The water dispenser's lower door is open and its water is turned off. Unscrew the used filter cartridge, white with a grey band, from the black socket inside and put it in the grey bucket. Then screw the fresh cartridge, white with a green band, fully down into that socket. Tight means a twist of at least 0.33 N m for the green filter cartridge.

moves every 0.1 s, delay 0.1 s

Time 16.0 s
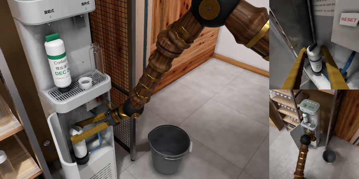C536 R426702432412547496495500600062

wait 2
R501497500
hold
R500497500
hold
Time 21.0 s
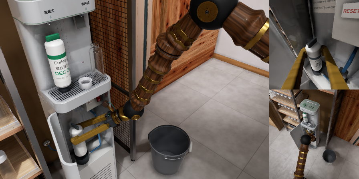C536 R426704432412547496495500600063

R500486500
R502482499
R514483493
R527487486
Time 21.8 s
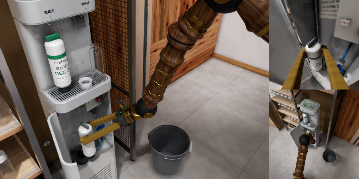C536 R442696424412547496495500600063

R552508505499500498500
R549511517498502497500
R546513528496505494500
R542514534495508492500
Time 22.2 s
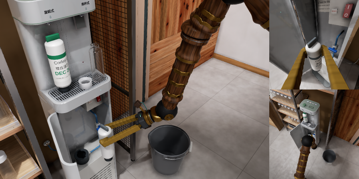C536 R465700426413549497497501600063

R540514538495510490500
R539514540495512489500
R539514540494514488500
R539514539494514488500
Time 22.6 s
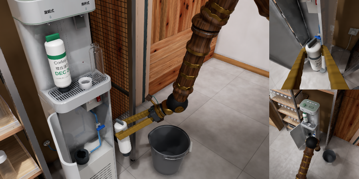C536 R483706442420560504511508599063

R539514540495514489500
R538514540496515489500
R539514540496516489500
R539514539497516489500
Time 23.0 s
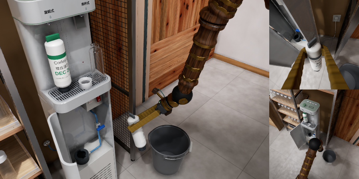C536 R499713460433573514533512594063

R539513539497516490500
R539513539497517490500
R539514540498517490500
R539514540499516491500
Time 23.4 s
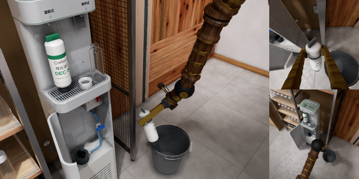C536 R516720477449583523555511583063

R536512536499515492500
R534511533499514492500
R534513534500513493500
R536516536500510495500
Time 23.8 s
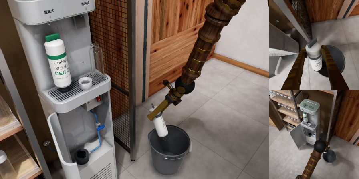C536 R532726493465588531572504569063

R535520535500507496500
R532525532500504498500
R524526523
R512520512
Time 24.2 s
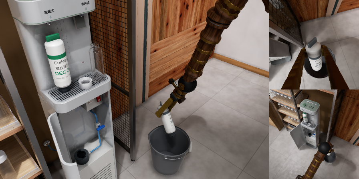C536 R546735508473590535579500561063

R504512505500501499500
R501504501
hold
hold
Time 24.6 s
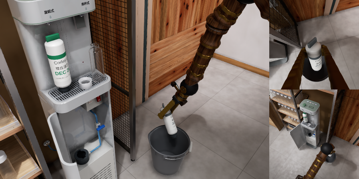C536 R549742512473590535580500560063

R500500499
R500506499
R501515498499500499500
R501529497
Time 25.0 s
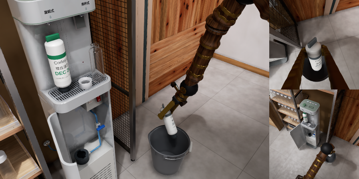C536 R549743512473590535580500560063

R500541497499500499500
R500549496497500498500
R500551495495500497500
R500552496495499496500
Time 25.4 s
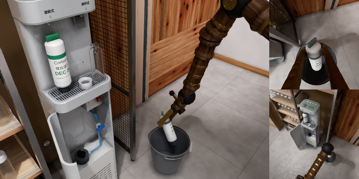C536 R550761510475591533580500560063

R501552496495499496500
R501551496495500497500
R500551497495500497500
R500552498496500497500
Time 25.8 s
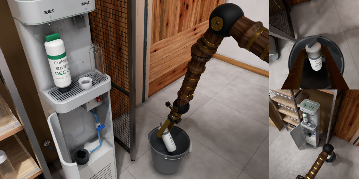C536 R550785509480595526579500561063

R500551499498500498500
R500547500499500499500
R500541500
R500530500
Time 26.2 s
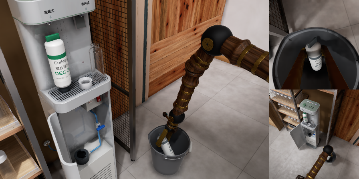C536 R549809508484596522579500561063

R500519500
R500509500
R500503500
R500500500
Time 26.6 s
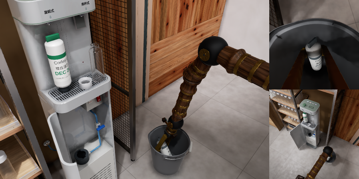C536 R549819508483596522579500561063

hold
hold
hold
R500499500500500500516
hold
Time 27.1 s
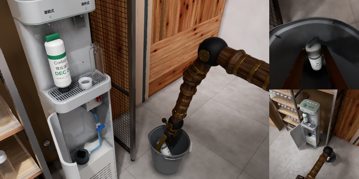C536 R549820509483596522579500561063

hold
hold
hold
hold
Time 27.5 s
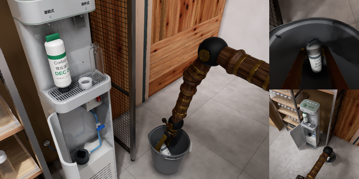C536 R549819509483596522579500561075

hold
hold
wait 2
R501491498
R503480497
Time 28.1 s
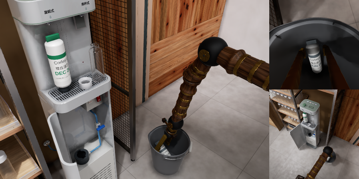C536 R549819508483596522579500561079

R504464495
R504450494
R503442495
R502438497
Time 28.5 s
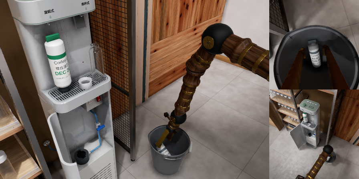C536 R551801506483596523579500561079

R500437498
R498437497
R493438493
R489439487
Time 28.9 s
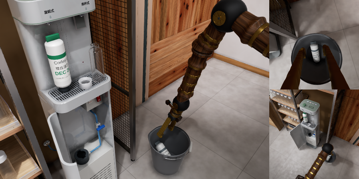C536 R551774505483596523579500561079

R484442481500499500500
R480445476501497500500
R477448474502497501500
R475450472502498502500
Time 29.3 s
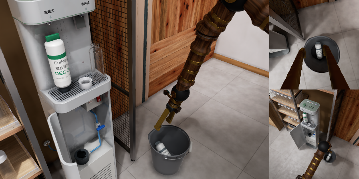C536 R543749496481595524578499563079

R474452470503498503500
R472453468505498503500
R471453467506499503500
R471454468507499504500
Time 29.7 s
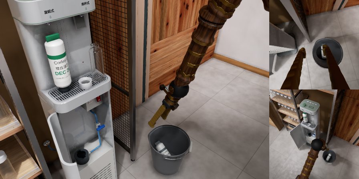C536 R532727482476592531576498565079

R472454468508500504500
R472454468509500503500
R472454468509500503500
R472454468509500503500
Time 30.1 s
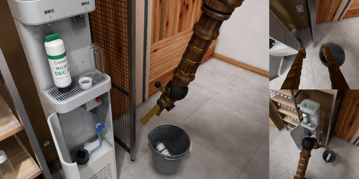C536 R519707467471586542576494564079

R471454468509500503500
R472454467509500503500
R472454468510500503500
R472454468510501502500
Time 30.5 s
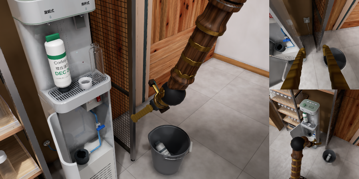C536 R507686452467577554577488563079

R472454468510501502500
R472454468509501503500
R472454468509502503500
R472454468509503503500
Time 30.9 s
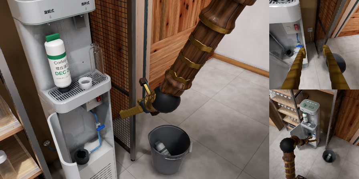C536 R495666438466568565579483559079

R472454468508504503500
R472454468508504503500
R472453469507505503500
R471453471506506503500
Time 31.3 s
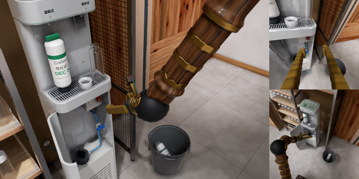C536 R483645423467558575583479552079

R471452472505506503500
R471451473504507504500
R470450475503508505500
R470451477502508505500
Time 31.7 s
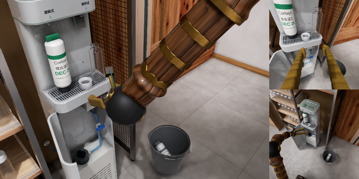C536 R470624410473551581589481541079

R470450479501507505500
R469449482500506506500
R468448486500505508500
R467448488500503509500
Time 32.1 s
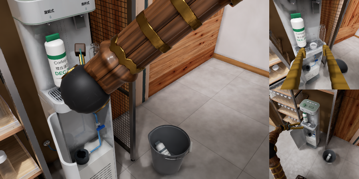C536 R457601401478550584594489531079

R466448493500501508500
R465451498501500507500
R467462507
R472476515501499502500
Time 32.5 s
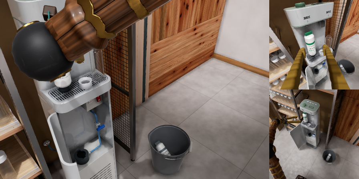C536 R442579398476548584596499528079

R483490516
R493499511
R497501505
R499500502
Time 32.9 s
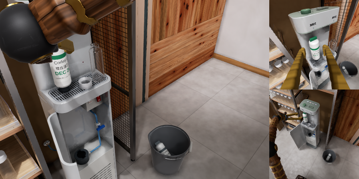C536 R435576404475548584596499529079

hold
hold
R499502504500500500497
R498505510
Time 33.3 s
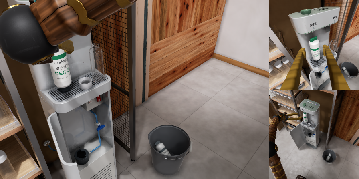C536 R435576404474547584596500529079

R496511518
R494515526
R492518532
R492517532
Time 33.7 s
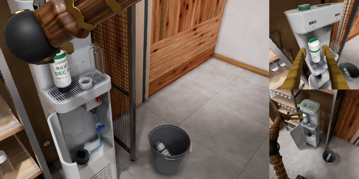C536 R433581414475548584596499529076

R493515528
R494512522
R496508515
R497506511
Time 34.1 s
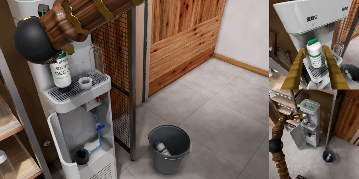C536 R429587425475548584596499529076

R498504507
R499502504
hold
hold
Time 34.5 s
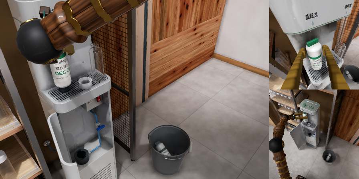C536 R428589428475547584596500529076

hold
R500499500500500500460
R500499500500500500460
R500500500500500500460
hold
R500500500500500500460
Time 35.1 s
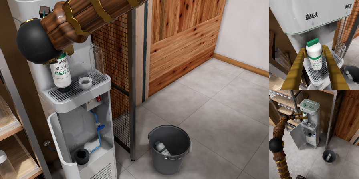C536 R428589428475547584596500529069

R500499500500500501460
R500499500500500500490
R500499500500500500490
R501499500500500500490
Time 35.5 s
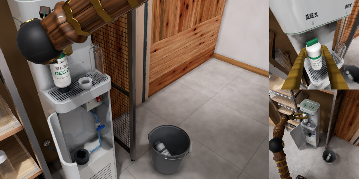C536 R428589428475547584596500529063

hold
hold
R500497499
R501494499
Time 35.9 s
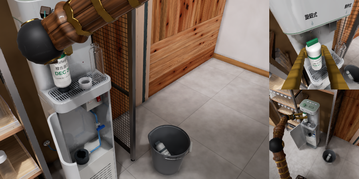C536 R429589428474547584596500529063

R501491499
R501491499
R501493498
hold
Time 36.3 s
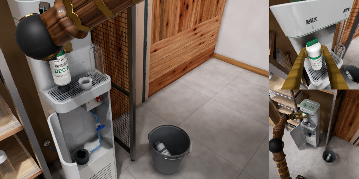C536 R429586427474547584596500529063

R501498499
R501498500
R500498500
hold
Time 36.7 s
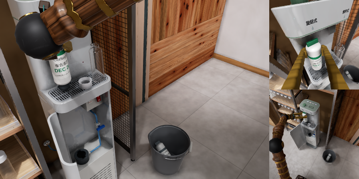C536 R429585427474547584596500529063

R503499497
R509499492
R518498484
R528497476
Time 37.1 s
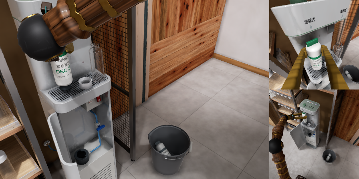C536 R432586425474547584596500529063

R536499470499499500500
R539504467499498499500
R537514469497494498500
R533528476496490497500
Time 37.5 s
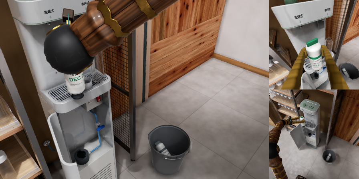C536 R447587411470547583594500533063

R524538484495486496500
R515543493495484496500
R509545499495483496500
R506545502496482497500
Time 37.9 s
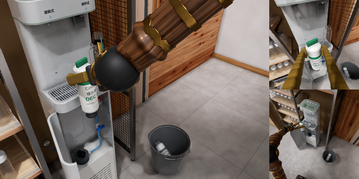C536 R457605406455553572585499553063

R505542502497483497500
R505538502497484498500
R505535502498485498500
R505534501498486498500
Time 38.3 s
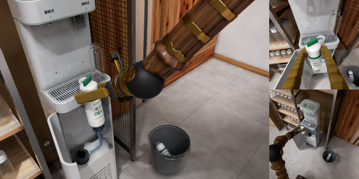C536 R459623407440557557569499573063

R504532501498487499500
R503531502499487500500
R504530502499487500500
R504530502499488500500
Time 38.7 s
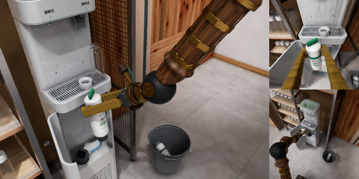C536 R460638407431558543553500585063

R503531502500487500500
R503532503500486501500
R503536502500485501500
R502539503500484502500
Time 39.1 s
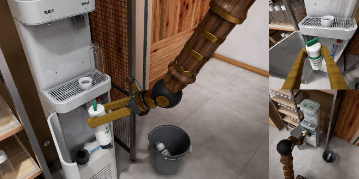C536 R462652407423557528535501594063

R501542505500482502500
R498544507500481503500
R494544510500481504500
R488543514500482504500
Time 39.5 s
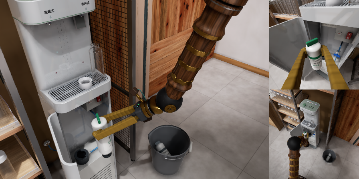C536 R462671409416554507509501600063

R481540519501483505500
R473535524501486505500
R466528528501490504500
R461522530501494503500
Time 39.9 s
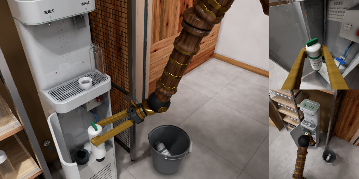C536 R452689417414549487485501599063

R459519530
R460515527501500501500
R463509521
R471505514
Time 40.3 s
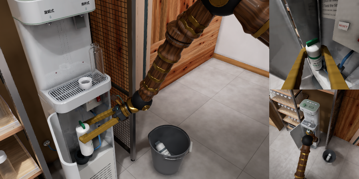C536 R435697428414548482480500598063

R479501509
R486499506
R492499504
hold
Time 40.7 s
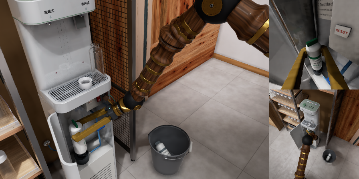C536 R427699431414548483481500598063

R499498501
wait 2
R500499500
R500501500
R501503500
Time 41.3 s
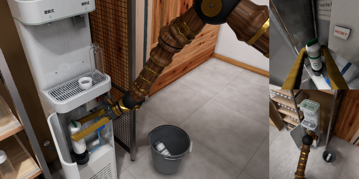C536 R426699432413547484481500598063

R501504500
R500504500
R500504500
R501504500
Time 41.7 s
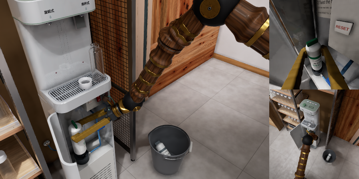C536 R426701432413547484481500598063

R501502500
hold
hold
R500501500
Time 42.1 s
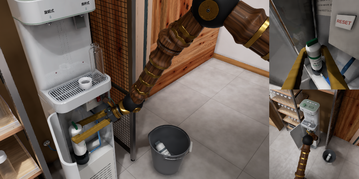C536 R426702432413547484481500598063

R500504500
R500508500
R500509500
R501508500
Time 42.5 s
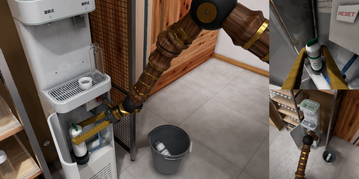C536 R426705432413547484481500598063

R501506500
R500502500500502500500
R499501500500505500500
R499501500500510500500
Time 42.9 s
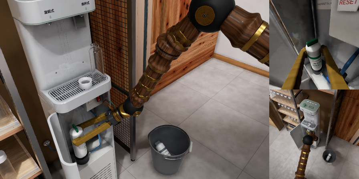C536 R427707432413547485483500599063

R499501500500513500500
R499501500500515499500
R499501500500516499500
R499501500499517499500
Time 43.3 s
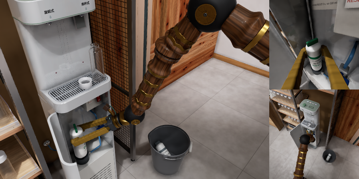C536 R426707432412546505505499600063

R499501500499517499500
R499501500499516499500
R499501500499516499500
R499501500498517500500
